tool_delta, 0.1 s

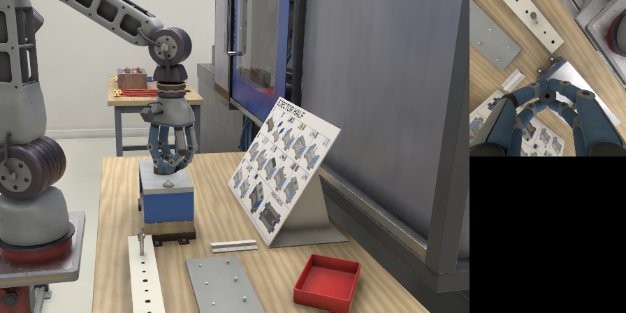R -128 325 1049, 0 100 0, -87 0 49, 0, tips 20 -6 145, 18 7 146, -18 7 145, -18 -9 146. Base. Camera 1353, 1 28 96, 100 -2 0

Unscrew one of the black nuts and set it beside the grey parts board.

R500465495500500551500t499509495i500484492m500486493r500515493 B500500500
